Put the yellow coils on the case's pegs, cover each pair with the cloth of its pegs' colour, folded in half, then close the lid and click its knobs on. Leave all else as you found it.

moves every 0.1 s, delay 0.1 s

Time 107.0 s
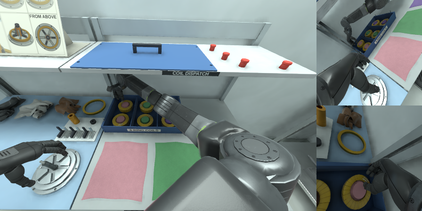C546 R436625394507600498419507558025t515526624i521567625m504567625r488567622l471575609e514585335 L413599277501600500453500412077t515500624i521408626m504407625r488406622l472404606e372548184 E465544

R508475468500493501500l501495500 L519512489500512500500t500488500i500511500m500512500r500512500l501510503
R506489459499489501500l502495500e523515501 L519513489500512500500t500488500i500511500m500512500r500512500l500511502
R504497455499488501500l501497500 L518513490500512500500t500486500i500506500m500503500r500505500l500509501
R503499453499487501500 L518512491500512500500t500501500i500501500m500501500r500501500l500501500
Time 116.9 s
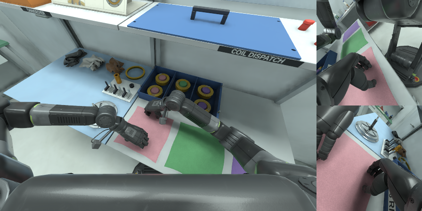C557 R492640327498600501409498540040t514517625i521573625m504572625r488571622l473574609e581613281 L473640287502600500408502540040t515483624i521428625m504427625r488428622l472425609e380565287 E500554

Rt501501500i500496500m500495500r500494500l500495500 Lt500494500i500506500m500504500r500505500l500505500
Ri500496500m500495500r500494500l500495500 Li500506500m500504500r500505500l500505500
Ri500496500m500495500r500494500l500495500 Lt500493500i500506500m500504501r500505500l500505500
Ri500496500m500495500r500494500l500495500 Lt500492500i500506500m500504501r500505500l500505500
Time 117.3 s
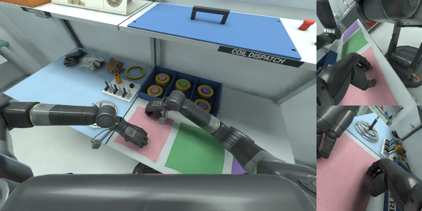C557 R492640327498600501409498540035t514516624i521567625m504565625r488562622l473567609e581613281 L473640287502600500408502540032t515482625i521436626m504433625r488435622l472432609e380564287 E500554

Ri500496500m500495500r500494500l500495500 Lt500497500i500506500m500505500r500505500l500506500
Ri500496500m500495500r500494500l500495500 Li500506499m500506499r500505500l500506500
Ri500496500m500495500r500494500l500495500 Li500506500m500506500r500505500l500506500
Ri500496500m500495500r500494499l500495500 Li500506500m500505500r500505500l500506500
